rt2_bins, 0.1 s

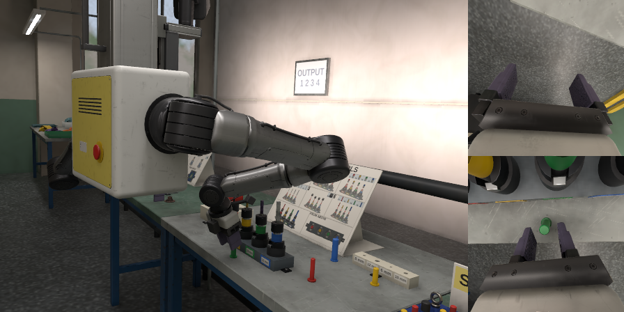R 314 -26 52, 38 0 -93, 0 -100 0, 40. L 256 369 118, 0 0 -100, 0 -100 0, 94. Base. Camera -395 -918 458, 62 78 -13, 78 -62 4

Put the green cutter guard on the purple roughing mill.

0 128 128 126 128 128 128 148 128 128 128 128 128 128 0 128 128 128
